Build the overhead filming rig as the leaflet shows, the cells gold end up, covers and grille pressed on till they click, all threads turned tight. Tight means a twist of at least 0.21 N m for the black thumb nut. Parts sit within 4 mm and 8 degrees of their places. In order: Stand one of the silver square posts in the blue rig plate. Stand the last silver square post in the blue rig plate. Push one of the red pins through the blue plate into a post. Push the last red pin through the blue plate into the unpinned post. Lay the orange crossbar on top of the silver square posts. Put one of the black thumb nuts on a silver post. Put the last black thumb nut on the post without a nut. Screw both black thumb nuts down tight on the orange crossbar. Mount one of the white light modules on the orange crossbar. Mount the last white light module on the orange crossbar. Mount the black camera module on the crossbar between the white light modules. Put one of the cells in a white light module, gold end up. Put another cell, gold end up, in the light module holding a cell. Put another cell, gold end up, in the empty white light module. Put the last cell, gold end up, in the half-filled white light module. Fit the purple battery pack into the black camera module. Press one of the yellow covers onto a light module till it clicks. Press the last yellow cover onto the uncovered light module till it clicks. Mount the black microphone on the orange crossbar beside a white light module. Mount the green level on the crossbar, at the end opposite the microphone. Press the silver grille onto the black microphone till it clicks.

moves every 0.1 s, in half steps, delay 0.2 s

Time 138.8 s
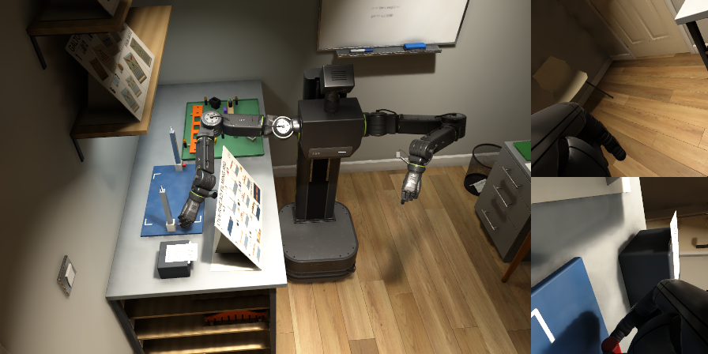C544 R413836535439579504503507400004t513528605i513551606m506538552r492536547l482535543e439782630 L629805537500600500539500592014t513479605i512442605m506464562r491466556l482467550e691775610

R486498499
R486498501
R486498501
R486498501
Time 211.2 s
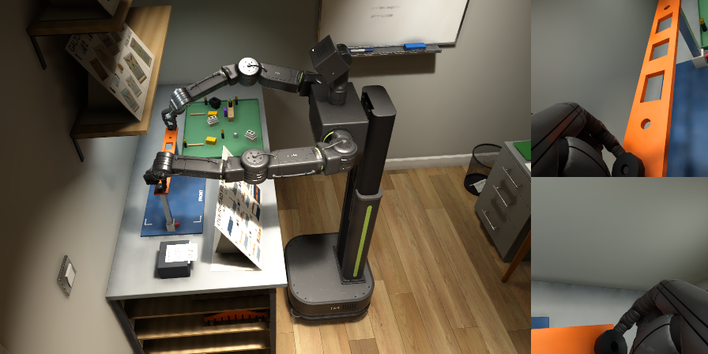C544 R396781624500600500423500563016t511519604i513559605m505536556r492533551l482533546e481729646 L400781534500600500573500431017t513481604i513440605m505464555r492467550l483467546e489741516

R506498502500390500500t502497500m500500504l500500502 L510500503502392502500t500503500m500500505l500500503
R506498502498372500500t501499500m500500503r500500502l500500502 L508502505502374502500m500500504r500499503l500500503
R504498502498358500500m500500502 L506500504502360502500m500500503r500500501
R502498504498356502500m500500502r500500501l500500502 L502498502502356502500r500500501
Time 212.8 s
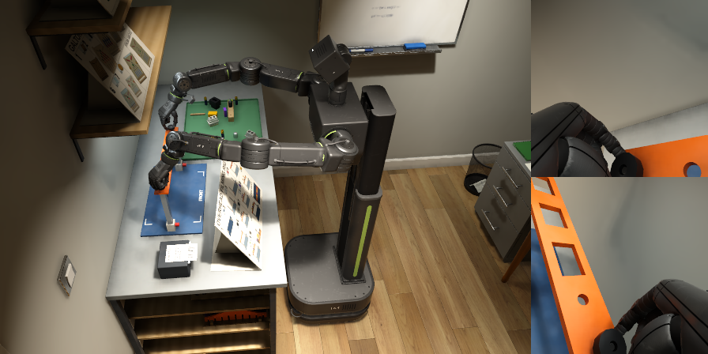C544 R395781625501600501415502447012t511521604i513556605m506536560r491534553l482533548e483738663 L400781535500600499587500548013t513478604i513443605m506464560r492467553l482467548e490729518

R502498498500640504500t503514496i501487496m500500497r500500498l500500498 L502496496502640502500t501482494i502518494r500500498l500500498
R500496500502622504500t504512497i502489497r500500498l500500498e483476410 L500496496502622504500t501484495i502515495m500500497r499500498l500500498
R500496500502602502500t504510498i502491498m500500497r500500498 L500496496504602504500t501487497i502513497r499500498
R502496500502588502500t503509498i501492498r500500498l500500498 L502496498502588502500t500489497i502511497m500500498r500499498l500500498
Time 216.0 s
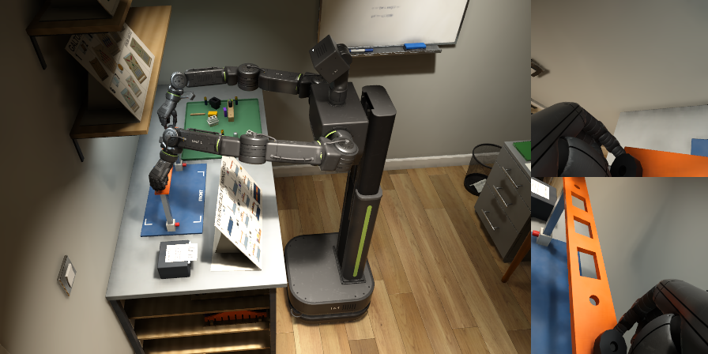C544 R395781624500600500437500422015t513519604i513558606m506536562r492534555l482532550e481741657 L400781535501600500567499574016t513481605i512441605m506464562r492466555l482468550e489732527

R508498497498632502500t502518495i503482494r500500497 L506498498502634500500t501481494i503519494m500500497l501500498
R508498495498642504500m500500497l501500498 L506498498504644500500i503519494m500500497r500500498l500500498
R504498496498646504500t503516496i502484495r500500498l501501498 L504496496504646502500t499484495i503518494m500500497r500500498l500500498
R502496498500630504500t503515496i501485495m500500497r500500498e484466417 L502496494504630504500t499486496i503516495r500500498l500500498
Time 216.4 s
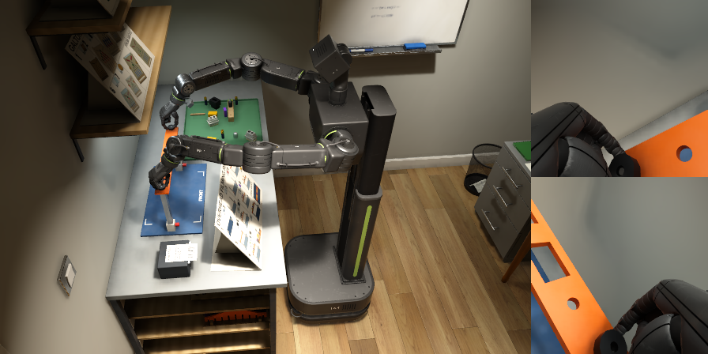C544 R396781625502600501404502471013t512521604i513556605m506536559r492534553l482533548e485734665 L400782535502600499597498523012t514478604i513443605m506464558r492467553l483467548e492729513

R500496500502606504500t504513497i501487497r500500498l500500498 L500496494504606504500t499487496i503514496m500500497r500500498l500499498
R502496500502584502500t503512497i501489497m500500497r500500498l500500498 L502496496504584504500t499489497i502513497r500500498
R504496500502572502500t502511498i501490498r500500498 L504496500502570502500i501512497r500499498l500499498
R506496500500564500500t502508498i501493498 L506496502502562502500t499492498i501509498m500499499
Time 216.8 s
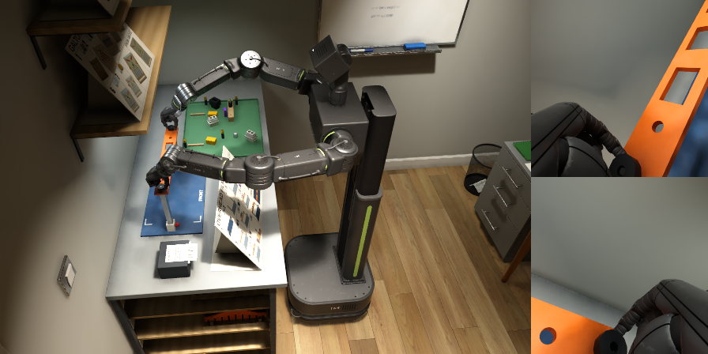C544 R396781624500600500407501537013t512520604i513556605m506536556r492534550l483533545e484727656 L400781534502600499590498456012t514478604i513443605m506464555r492467550l482467545e493737506

R506496498500544500500t500503500i500497500m500500501r500500501 L508498503502544500500t500497499i501503499m500500501r500500501l500500501
Rt500499500i501500500l500500501 L510500503502524500500t500501500i501499500
R506498500500508500500t500499500i500501500 L512500503500508500500t500501500i500498500
R506498500500496500500t500498500i500501500 L510498503498494502500t500501500i500498500
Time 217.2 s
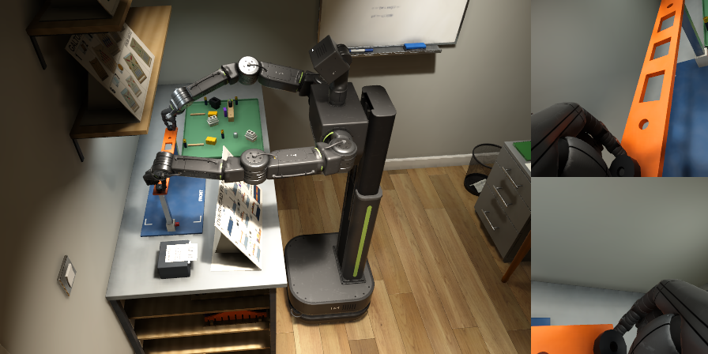C544 R395781624500600500423500564015t512520604i512558606m506536555r492533550l482533544e482728647 L399781534501600501572500431014t514479604i513443605m506464554r492466549l482466545e489741516

R504498500500472500500t501498500i500502500 L508498499498472500500t500502500i500497500
R504498498500448500500t501495500i500505500m500500502r500500501l500500501e507492543 L508498499498448500500t500504500i500496500e524482420
R504500498500430500500t501497500m500500504r500500503 L508500501500430500500i500498500
R506500502500412500500t500498500m500500505l500500501 L510500503500412500500t500503500i500499500
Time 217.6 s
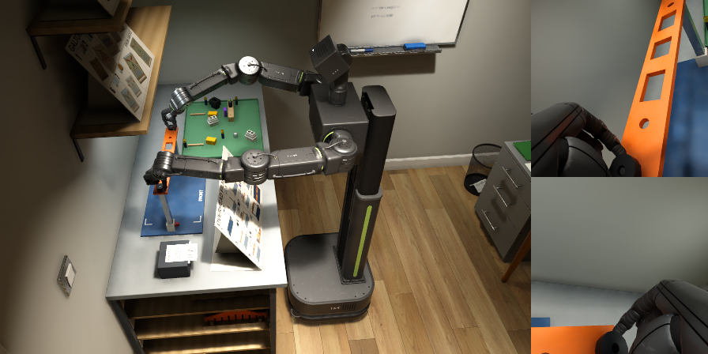C544 R396781624500600500420500560018t512517604i513560606m506536555r492534550l482533545e482728647 L400781534501600500576499435017t514481604i514440605m506464555r492466550l482466545e489741515

R506500502500390500500m500500504r500501503l500500501 L508500505500390500500i500499500m500500502r500500502l500500501
R504500502498370500500m500500503r500500502l500500501 L506500504500372502500t499501500m500500505r500500503l500501503
R502498504498358500500l500500501 L504500502500358502500i499499500m500500505r500500503l500501503e490450559
R500496506498358502500r499500501l500500501 L502498500500358504500i499499500m499500504r500500503l500500503
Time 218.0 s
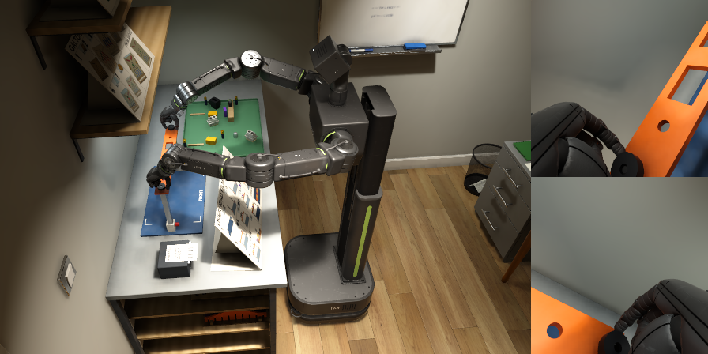C544 R396781624501600501401501515023t513515604i513564606m506536561r492534554l482533547e484727658 L400782534502600499598498479021t514485604i513437605m506464556r492466551l482467546e493735505

R500496506498364502500l500500501 L500496500498362504500m499500503
R500498502498376502500t500502500i500496500r500500501l500499503 L500494498498374504500t499498500i500502500r500500502
R504500498496410502500t500505500i500493500 L504496500498410502500t499495500i500504500
Rt500505500 Li500504500
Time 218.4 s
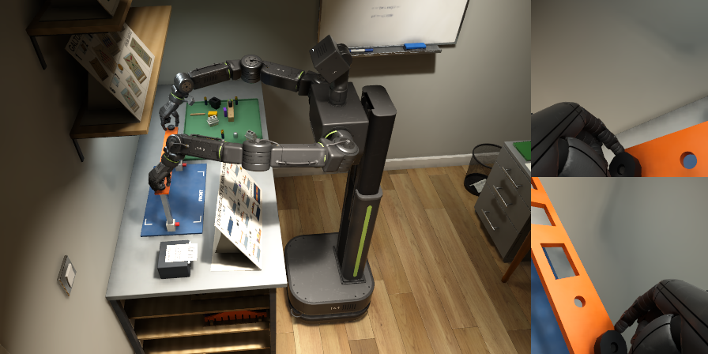C544 R396781625501600502418502442023t513515604i513564606m506536562r491534555l482533548e484736664 L400782535501600501585498552022t513485604i513437605m505464562r492466554l482467549e491729515

R508502497498480502500t500505500 Lt500496500i500504500m500499500
R508498497500500502500i500494499 L508498499498500500500t500499500i500502500
R506498498500538500500t501510498i502487497m500500499r500500498l501501498e511486537 L506498498500536500500t501491498i501509498m500499499r499500499e506486468
R506498500500576500500t502515496i503483495m500500497 L504498498500576500500t501485496i502515496m500500497r500500497l501500498
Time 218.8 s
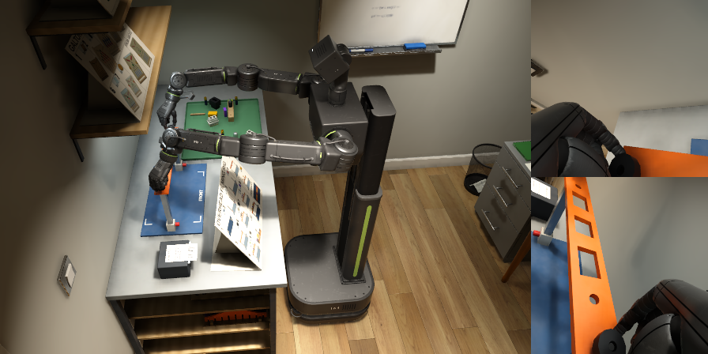C544 R395781624500600500439500421015t513519605i513558606m506536562r492534556l482532550e481741656 L400781535500600500566499575016t513480604i513440605m505464562r492466555l482467550e489732527

R506498498500612500500t502511497i502489496r500500497l501500498 L506498498502610500500t501492498i501508498
R508498497500632502500t501507498i500492497m500500497l500500498 L508498499502632500500t500490498i501510498m500500497
R508498495500642504500t501505499i500494499m500500497r500500498l500500498e506428476 L508496497502644500500t500488497i501512497m500500497r500500498l500500498
R504498496500646504500t502508498i501492498r500500498l500500498e495442437 L504496496502648502500t500486496i502514496r500500498
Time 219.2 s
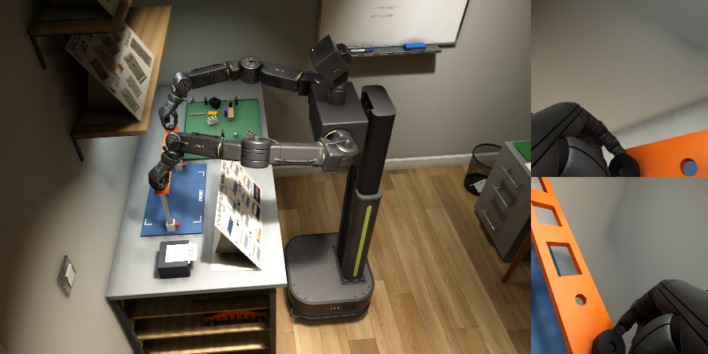C544 R395781625502600501412502452014t512520604i514556605m506536559r492534553l483533548e484737664 L400782535502600500590499544013t514479604i513442605m505463559r492467553l482467548e491728518

R502496498500632504500t503514497i502487496m500500497r500500498l500500498 L500496494504634504500t500484495i503516495m500500497r500500498l500500498
R500496500502608504500r500500498 L500496496504610504500t500482494i503518494r500500498l500500498
R502496502502586504500m500500498r500500498l500501498 L500496496504586502500i502519494m500500498r500500498
R504496502502574502500t503514497i501487497m500501498r500501498 L502496500502572502500t500480493i502520493m500499498r500499498l500499498
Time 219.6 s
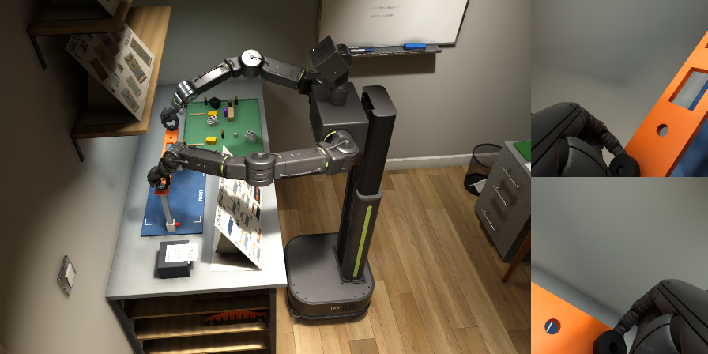C544 R396782624502600499403502525014t512519604i513555605m506536555r492533551l482533545e484727659 L400782535502600499595498469012t514478604i514443605m505463555r492467551l482467546e493734505

R506496500502564502500t502511498i501490498m500501499e485514425 L504496500502564502500t500485496i502516496
R506496500502544500500t500504499i500497499m500500501r500500501l500499501 L508498503502544502500t500495499i501505499m500500501r500500501l500500501
Rt500499500i501500500 Lt500501500i500499500
Rt500498500i501501500 Li500498500
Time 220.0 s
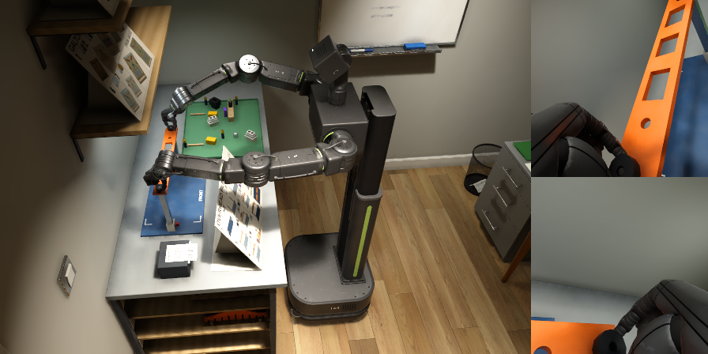C544 R396781624500600499421500561014t512520604i512556605m506537554r492534548l482534544e482727649 L399781534501600499575499434013t514478604i514443605m505462553r492466548l482466544e490741512

R504498500502496500500t500498500i500501500 L510498501500496500500t500501500i501498500
R504498500500472500500t500497500i500501499 L508498501500472500500t500502500i501498500
R504498500500448500500t500496500i500503499 L508498501498448500500t500503500i500497500e526482424
R504498500500430500500t500498500i500503500 L508500501500430500500e527470428
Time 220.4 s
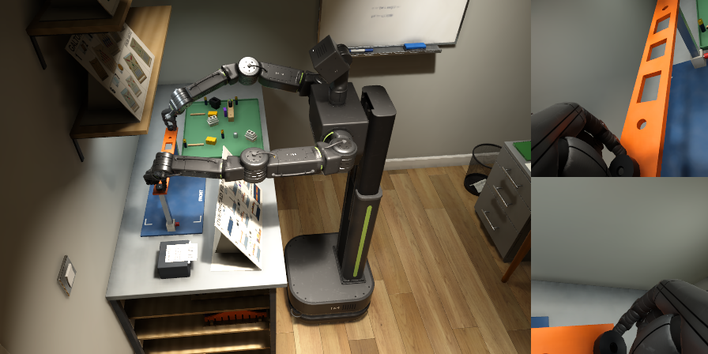C544 R396781624500600500424500564017t512517604i513558606m506537555r492534550l482533545e482727645 L400781534501600500572500431016t514480604i514440605m505463555r492466550l482466545e489741518

R504498500500412500500t501499500i500504500m500500503r500500502l500500501 L510500503500412500500
R504498502498390500500m500500505r500500503l501499502 L508500503502390500500i500501500
R504500502498370500500i500502500m499500505r500500503l501499502e512534577 L506500504500372500500t500502500i499500500m500501503r500500502l500500501
R504498504498358500500m499500504r499501503 L504500502500358502500t499502500i499499500m500500505l500500502
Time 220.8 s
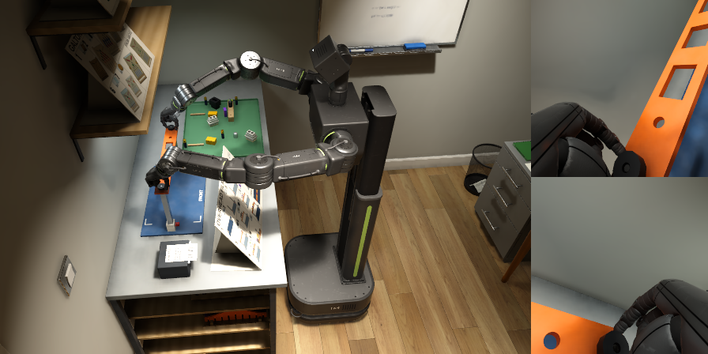C544 R396781624501600501405501531022t512515604i513562605m506536557r492534551l482533546e483726654 L400781534501600499593498463020t514483604i514438605m505463555r492466550l482466545e493737506

R502496504498358502500r500500502l500500501 L502498502498358504500m500500505l500500503
R500496504498364502500m500500502r500500502l500500501 L500494500498362504500t499501500i500498500m500500504r499500502
R500498502496376502500t500502500i499499500l500501503 L500494498498374504500t499498500i500502500m500500503r499500504l500501503
R502502498496410502500t500505500i499496500l500501502 L504496498498410502500t500495500i500505500
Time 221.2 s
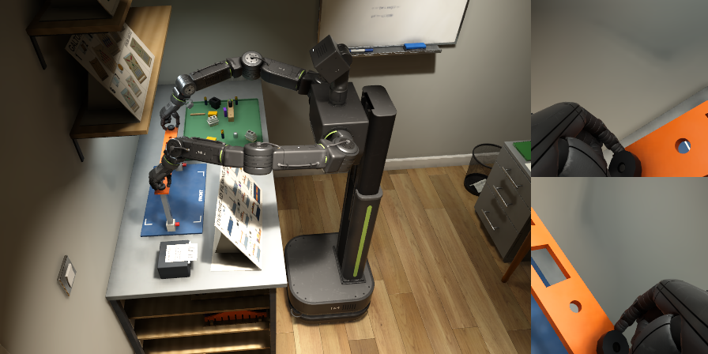C544 R396781624502600502409503458022t512515604i513563605m505536561r492534554l482532548e485732664 L400782535502600500593498536021t513484604i513437605m505463560r492466552l482466548e492729511

Ri500496500
R508502497498480502500t500504500i500496500 Lt500496500i500504500
R510498499500502502500t501500500i500499500 L508498499500500500500t500496499i500504499
R508496501500538502500t501506499i501493499m500500499r500500499l500500499 L506498500500536500500t501488497i501512497m500500498r500500498l501499498
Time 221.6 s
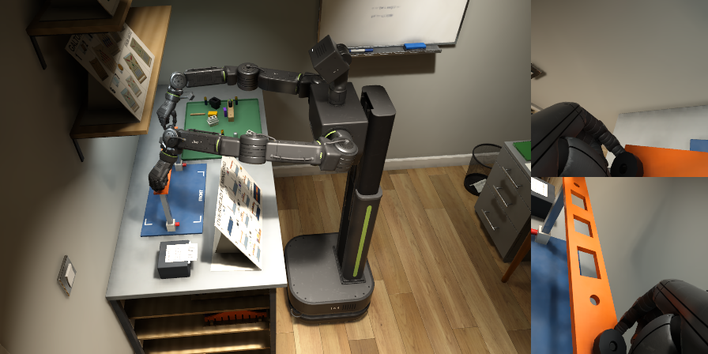C544 R395782624501600500438501421017t512519604i512560605m505536562r492534555l482533550e481741656 L400782535500600500567499574016t513481604i513440605m505464562r491467556l482467550e489731526

R506498500500576500500t501515496i502486496m500500497r500500498l500500498e524464562 L504500500500576500500t502480494i502520493m500500497
R506498496500610500500t502522493i503479493r500500497 L506498498500610500500t502480494i503520493r500500497
R508498497498630502500m500500497l501500498 L508498499502632500500t501480494i503521493m500500497l500500498
R508498495498642502500m500500497r500500498l501501498 L506498498504644500500r500500498
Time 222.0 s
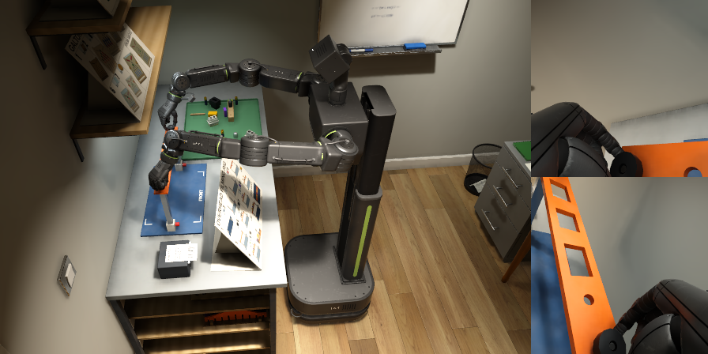C544 R395781625501600501422501437013t512521604i513557605m505536560r492534554l482533548e483739661 L400782535501600500581499558013t514478604i512443605m505464560r491466554l482467548e490730522

R504498496500646504500t505521494r500500498 L504496498504648502500m500500497r500500498l500500498
R500496496500632504500t506520494m500500497r500500498l500500498 L500496496504634504500i504520494r500500498
R500496498502608504500t507519494i502482494r500500498l500500498 L500498498504608504500t501482495i503518495m500500497r500500498l501499498
R502496498502586504500t507517495i502484495m500500498r500500498e482496416 L500498498504586504500t501485496i503515496r500500498
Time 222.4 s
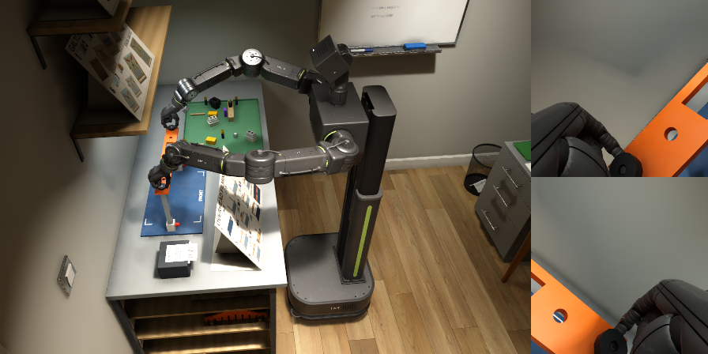C544 R396782625502600500400502508012t509522604i513556604m505536557r492534551l483534546e485728662 L401782535503600499599497485012t513478604i512443605m505463557r491467551l482466546e493733506

R504496500502574502500t506515496i502486496m500500498r500500498l500500498 L504496500502572502500t501488497i502512497m500500498r500499498l500499498
R504496498502566500500t504511498i502490498 L506498500502564502500t500492498i501508498
R504496498502546500500t500504499i500496499m500500501r500500501l500500501 L508498503500544502500t500497499i500503499m500500501r500500501l500501500
R504498498500524500500t498500500i500501500l500500501 Lt499500500i499500500l500500501
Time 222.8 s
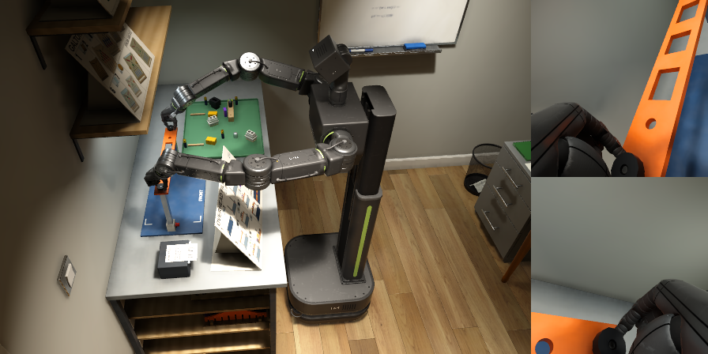C544 R396782625500600500416500554012t512522604i512557605m505536554r492534549l482534544e483725651 L400781534501600500581499441013t514479604i513443605m505463554r492466549l482465544e491740508

R506498500500508500500t499499500i500501500 L510498503500508500500t499501500i500499500l500500501
R506498500500496500500t500498500i500502500 L508498503500496500500t499501500i500498500
R506498500500472500500t500498500i500502500 L506498500498472500500t499502500i500498500
R504498500500448500500t500496500i500504500 L508498501498448500500t499505500i500495500m500500501r500500501l500500501e520484425
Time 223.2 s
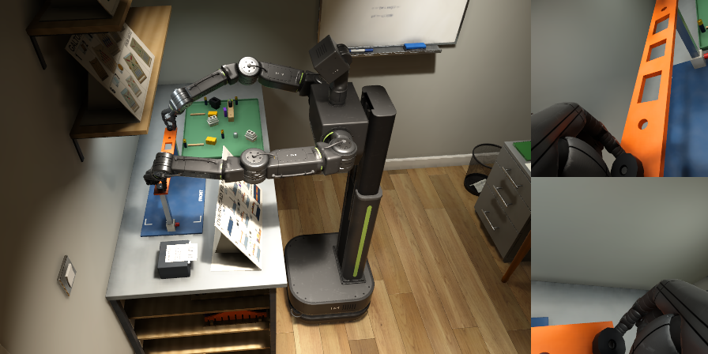C544 R396781624500600500425500566015t510520604i512559605m505536555r492534550l482534545e482727644 L400781534501600501571500430016t514481604i512441605m505464555r492466550l482466545e489742517

R504498500500430500500i500503500 L510498501500430500500i500496500m500500504r500500502e526472424
R504498500500412500500t500497500i500501500m500500501l500500501 L510500501500412500500t500503500m500500505l500500501
R504498500500390500500t501498500m500500503r500500502 L510502503502392500500t500501500m500500505r500500502l501502503
R504498502498370500500t502498500i500501500m500500505l500499503e512536579 L506500504500372500500
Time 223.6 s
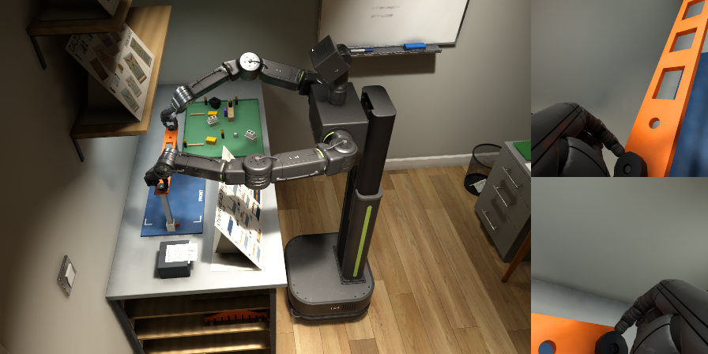C544 R396781624500600500410500543020t510517604i512562605m505536555r492534550l482534545e483725651 L400781534501600499587499452022t513485604i512437605m505464558r492466551l482466546e492739508

R504498502498358500500m500500505l500499503 L504500504500358502500m500500502r500500502
R502498506498358502500r500500502l500500503 L502498502498356504500r500500502l500500502
R500498504498364502500 L500496500498362504500
R500498504496376502500m500500501 L500494498498374504500r500500501
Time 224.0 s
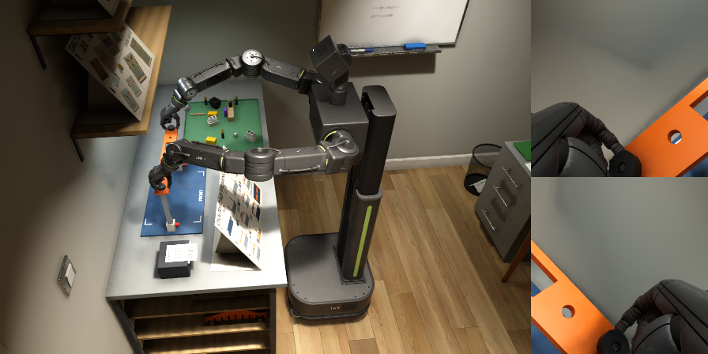C544 R396781624502600501403502476022t512515604i512563605m505536561r492534552l482533548e485729663 L401782535503600500598497518023t513486604i513436605m505464562r492467554l482468548e493731507

R502500498496408502500r499500502l500500501 L502496498498410502500r500500501
R506502496 L506498500498448500500
hold
Rr500500501 L510498501500492500500
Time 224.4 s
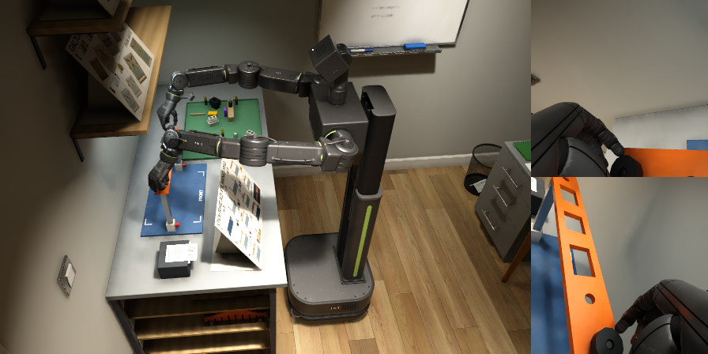C544 R395781625501600501436501424023t512514604i512563605m505536562r492533554l482533549e482740658 L399782535500600501569499572023t513486604i513436605m505464562r492467555l482467550e489731524

hold
hold
L504500498
hold
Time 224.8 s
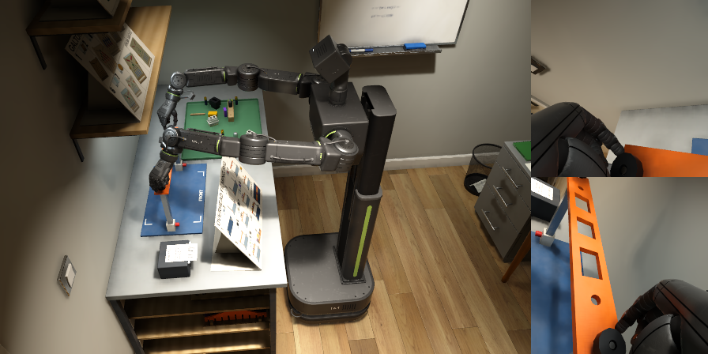C544 R396781624500600500440500420023t512514604i512563605m505536562r491533555l482533550e481741655 L400781535500600500565499576023t513486604i513436605m505464562r492467555l482467550e488733527

hold
hold
L506498496
hold
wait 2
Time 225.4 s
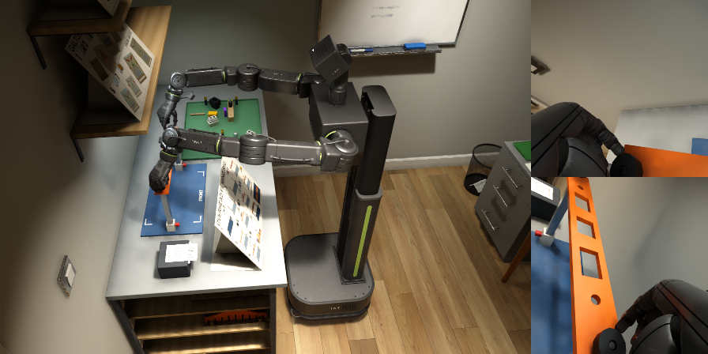C544 R395781624500600500440500420023t512514604i512563605m505536562r492533555l482533550e481741655 L400782535501600500565499576023t513486604i513436605m505464562r492467555l482467550e488733527

hold
Rt500505500i500496500 Lt500495500i500505500
R506500498498500502500 L504498500498502502500
R506500498498502502500i500496500 L504498500498504502500t500495500i500505500
R506498500500510500500t500504500i500496500 L504498500498512502500t500496500i500503500e502492496
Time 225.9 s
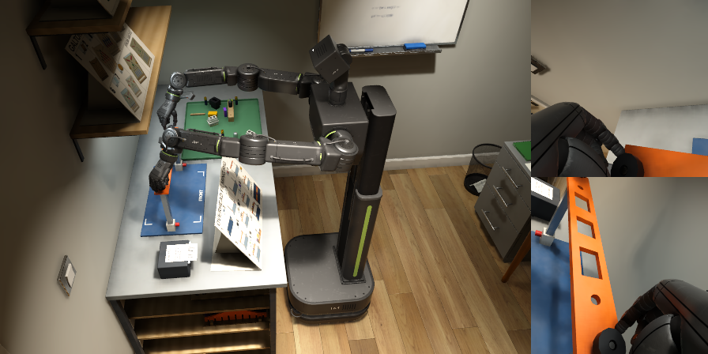C544 R395781624500600500440500420020t512517604i512562605m505536562r492533555l482533550e481741655 L400782534501600500565499576020t513484604i513439605m505464562r492467555l482467550e488733527

R506498500500542500500t501501500i501498500 L506498498500544500500t500495499i500505499
R506498498500580500500t501508499i501492499m500500499r500501499l501500499e520462560 L506498498500580500500t501488497i502513497m500500498r500500498l500500498
R508498497500612500500t502512497i502488497m500500497r500500497l501500498 L506498496502612498500t501480494i503520493m500500497l501500498
R510498495498632502500t502514497i502488497 L506498498502634500500i503520493r500500497
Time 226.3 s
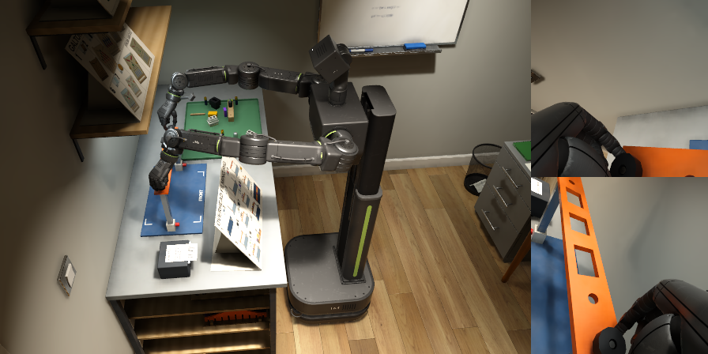C544 R395782625500600500431501428015t512520604i513559605m505536562r492533555l482533550e482740658 L400782535500600499574500568014t513479604i512442605m505464562r492467555l482467550e489731525

R508498495498642502500t503515496i502487496m500500497r500500498l501500498 L506496498502644500500m500500497l501500498
R504498496498646504500t504517495i501486495m500500497r500500498l501500498e491438429 L504496498502648502500t501483495i503518494r500500498
R500496496500632504500t506518495i502485495r500500498 L502496496504632502500t502485496i503516496m500500497r500500498l500500498
R500494498502612504500t507516495m500500497r500500498l500500498e480494414 L500496496504610504500t502487497i502514497r500500498l500500498
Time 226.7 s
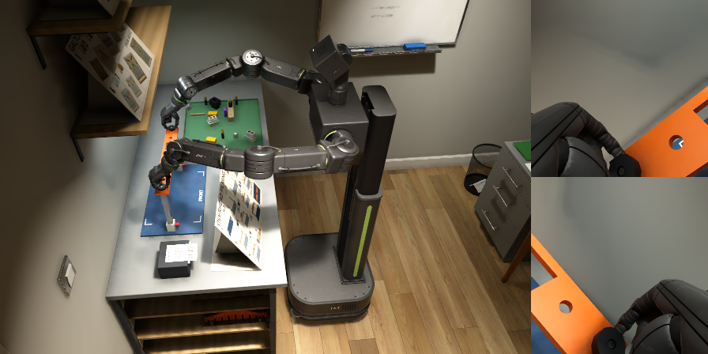C544 R396782625502600500401502489012t509522604i514556605m505536558r492534552l483533547e485730664 L401782535502600499600498503012t512478604i512444605m505464558r492467552l483467547e493730508

R500494498502592502500t507515496i502486496r500500498l500500498 L500496498502592504500t502489497i502511497m500500497r500500498
R504496498502580502500t505513496i500488496m500500498 L502496500500580502500t500492498i501508498l500500499
R506496498502560500500t501506499i500494499m500500501l501500500 L506498502500560502500t500496499i501503499m500500499
Rt498500500i501500500r500500501l500500501 Lt499500500i501500500m500500502r500500501l500500501
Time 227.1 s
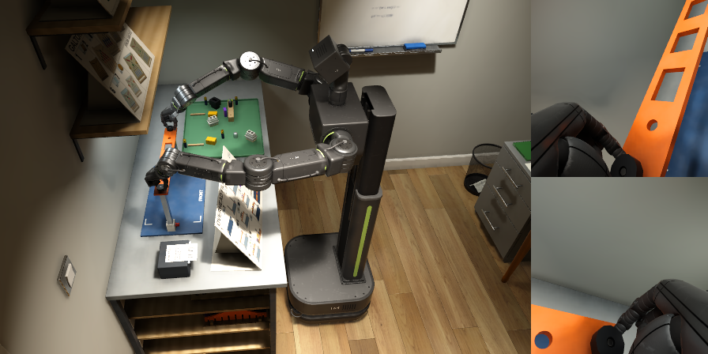C544 R395782624500600499413501548011t512522604i514556605m505536555r492533550l482533545e483726653 L400781534500600499584499445013t514479604i513444605m505464555r492467550l482467545e492739507

R506496500500514500500t498499500i501501500 L512498503502514500500t499501500i500499500
R506498500500502500500t499498500i501501500l500500501 L512498503500502500500t499501500i500499500
R504498500500478500500i500501500 L510498501498478500500t499502500i500498500
R504500500500450500500t500497500i501503500 L508498501498450500500t499504500i500497500e523482428
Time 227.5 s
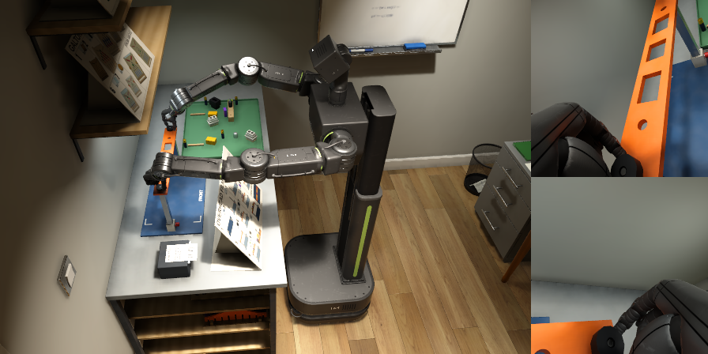C544 R396781624500600499424500565014t510521604i514558605m505536556r492533551l482533546e482728646 L399781534500600500571500430016t513481605i513442605m505464556r492467551l482467546e489741517

R504498500500426500500t500497500i500503500 L508498501500426500500t500504500i500495500m500500503r500500502l500500501
R504498500500404500500e516500577 L510500501502404500500t500503500m500500504l500500502
R504496502500382500500t500498500i499500500m500500501r500500501 L510502503502384502500m500500504l500500503
R504498502498366500500t501498500i499501500m500500503r500500502l500500501 L506500504502368502500m500500503r500500502
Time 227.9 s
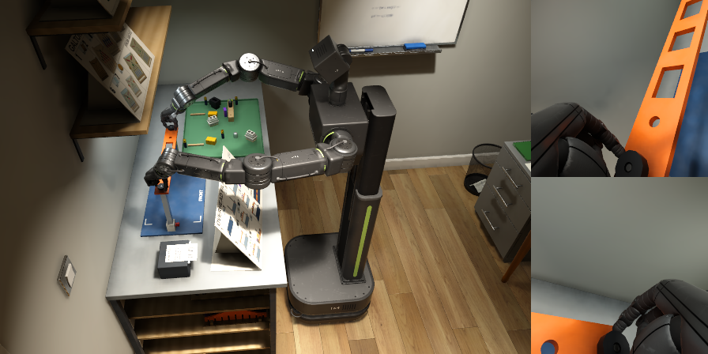C544 R396782624500600500410501543018t510518604i514561605m505536556r492533551l482533546e483727652 L400781534501600499587499451021t513485605i513438605m505464558r492467552l482467546e492739508

R502498504498356502500t502498500m500500504r500501503l500499502 L504500504500358502500
R500498504498358504500i499502500m500500504r500501503 L500498502500356504500l500500501
R500496506498366504500m500500503r500500502 L500496500498364504500m500500501r500500501
R500498504496378504500t501502500i500498500r500500502l500500502 L500496498498376504500t500497500i500503500r500499501
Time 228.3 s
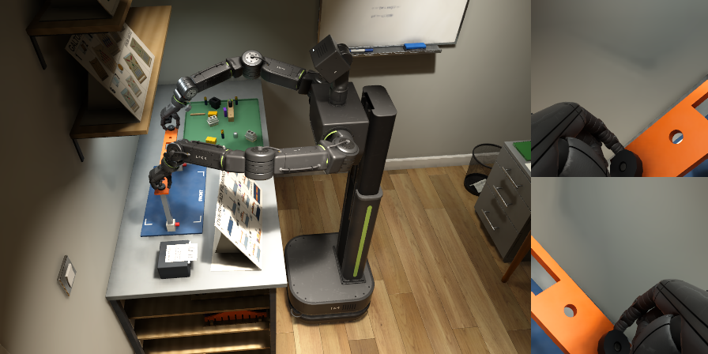C544 R396782624502600501404502473021t511516604i513562605m505536560r492534553l482533547e485731664 L401782535502600500598498519023t513485605i513436605m505464561r492467554l482467549e493730507

R504500498496414502500t501505500i500496500 L504496498498414502500t500495500i500505500
R506502496496452502500i500496500 Lt500495500i500505500
R508502495498482502500i500496500 L508498501t500495500i500504500
R508498497500504502500t500500501i500499500 L508498501500504500500t500496499i500504499e499500508
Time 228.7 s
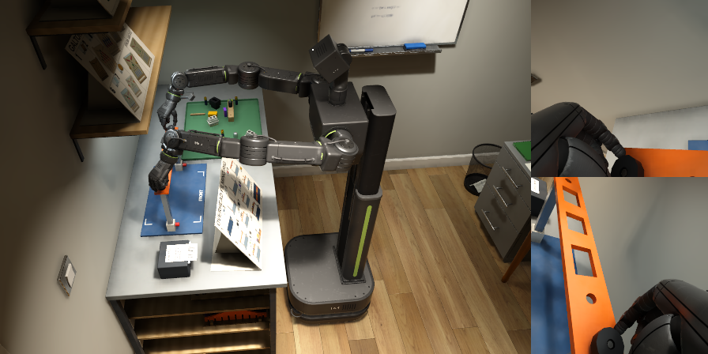C544 R395781625501600500436500423017t512518604i513560605m505536562r492534555l482532549e482740658 L400782534500600500569500572018t513482605i513440605m505464562r492466555l482467550e489731524

R508496499502542500500t501508498i501492498m500501499r500500499l501501499e513484543 L506498500500540500500t501489497i501511497m500500498r500500499l501500499e509484465
R506498500502580500500t501517495i502484495m500500498r500500497l501501498e522462562 L504498498500580500500t502482495i503519494m500500497r500500497l501500498
R506498498500614500500t502521494i503481494m500500497 L506498498500614500500t501480494i503521493
R508498497498632502500r500500497l500500498 L508498499502634500500m500500497r500500498l500500498
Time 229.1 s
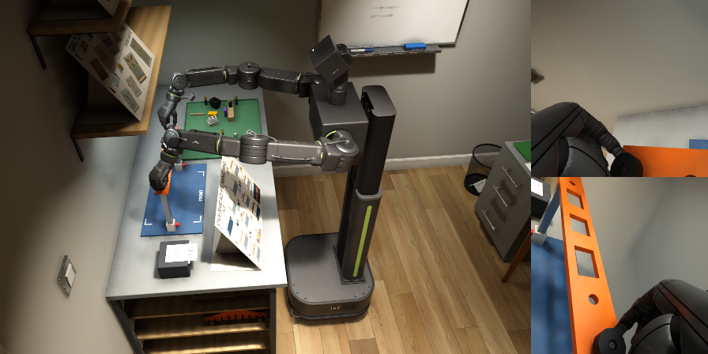C544 R395782625500600501431501427014t512521604i513557605m505537561r492534555l482533549e482741658 L400782535500600500574500568013t513479604i513443605m505464561r492466554l482467549e489730525

R508498495498642502500t504520494i503480494m500500497l500500498 L508498499502644500500t500482494i502518494r499500498l500500498
R504498496498646504500i501481494r500500498e493442433 L504496496502646502500t500484495i503516495m500500497r499500498
R502498498500632504500t506519494i500482494m500500497r500500498l500500498 L500496496502634504500t500486496i502514496r500500498l501499498
R500496500500612504500t507518495i500485495r500500498 L500496496504612504500t501489497i502511497m500500497r500500498
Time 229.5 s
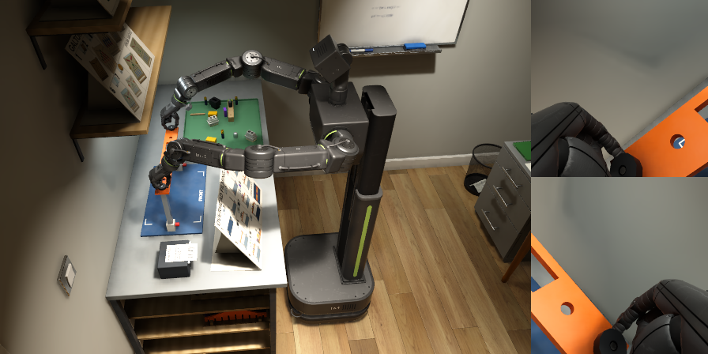C544 R396782624502600500401502489012t509522604i516556605m505536558r492534552l482533546e485731664 L401782535502600499600498503012t513478604i512444605m506464558r492466551l482467546e493730509

R502496500502592502500t507515496i502488496m500500497r500500498l500501498 L500496498502592502500t501490498i502509498r500499498l500500498
R504496500502582502500t505511498i502491498l500500499 L502496500502580502500t500492498i502508498r500500498l500500499
R506498500502560500500t501505499i501496499m500501500 L506498502502560500500t499496499i500504499r500500499
Rt498500500i499500500m500500502r500500501l500499501 Lt499500500i499500500m500500501r500500501l500500501
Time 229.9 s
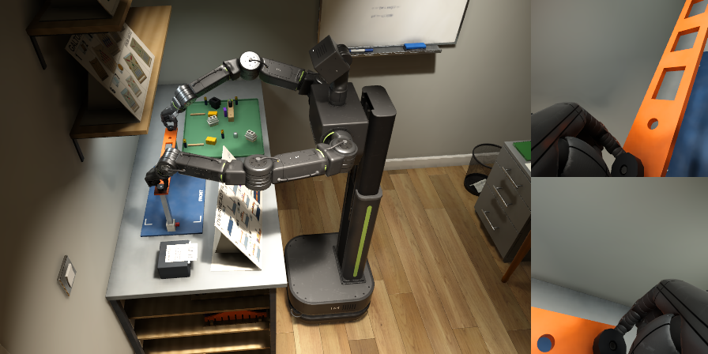C544 R396782624500600499412500548013t512521604i513556605m505536554r492534549l482534544e483726653 L400782534500600499584499445013t514479604i513443605m506464554r492466549l482467544e492739507

R506498500t498499500i499500500l500500501 L512498503500514500500t499501500i499499500
R504498500500502500500t499499500i499501500 L512498503498500502500t499502500i500499500r500500501
R504498498500478500500t500498500i500502500 L510498501498476502500t499502500i500498500
R504498498500450500500t500497500i500503500e507492543 L508498499500450500500t499504500i500497500e524482424
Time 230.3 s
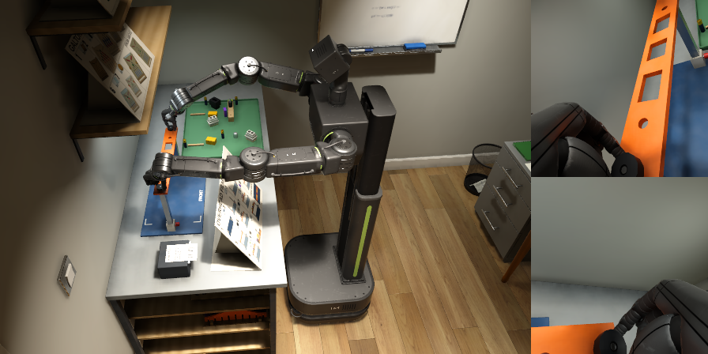C544 R396782624500600500424500565015t510519604i512558605m505536556r492534550l482533545e482727646 L400782534500600500571500429015t514481604i512441605m506464555r492466550l482467545e489742519

R504498500500426500500t501496500i500505500m500500503r500500502l500500501 L508498501500426500500i500496500m500500503r500500502l500500501
R504498502500404500500t502497500m500500505r500500503 L510500503502406500500t500503500m500500505r500500503l501501502
R506500502498382500500m500500505r500500503l500500501 L510500505502384502500m500500505r500500503l501501502
R504500502498366500500r499501503l500500501 L506500504502368502500i501499500m500500504r500499503l500501502
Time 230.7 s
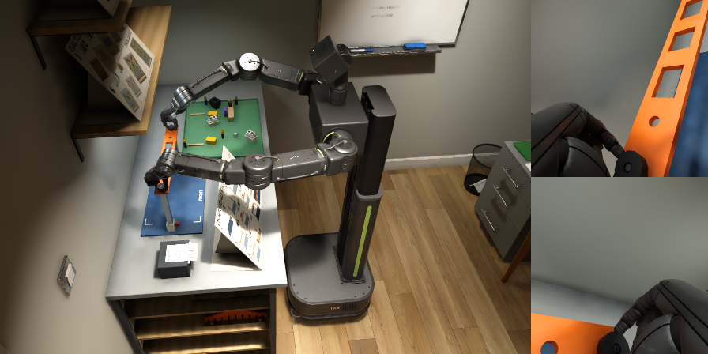C544 R396782624500600500410500543021t511516604i512562605m505536558r492534551l482533546e483726651 L400781534501600499587499451021t513484604i512438605m506464557r492466551l482467546e492739508

R504498504498356502500m500500502r500500502l500500501 L504500502502356502500r500500502e487446567
R500496504498358504500r500500502l500500501 L500498502500356504500i500499500r500500502l500500502
R498496506498366504500l500500501 L500494500498364504500m500499501e467502616
R500498504498378504500t500503500i500497500l501499503 L500494498496378504500t500497500i500503500l500499502
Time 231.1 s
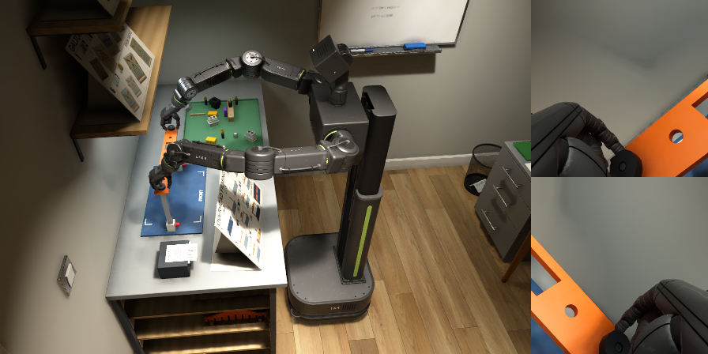C544 R396782624502600501404502473022t512515604i512564605m505536562r492534554l482533547e485731664 L401782535502600501598498519022t513485604i513437605m506464562r492466554l482468548e493730507

R504500500496414502500t500505500i500495500 L504496498498414502500t500495500i500505500
R506502496496452502500 Li500505500
R508502495498482502500t500504500i500496500 L508500501500482500500t500496500i500504500
R508498497500504502500i501497500 L508498501500504500500i500503500
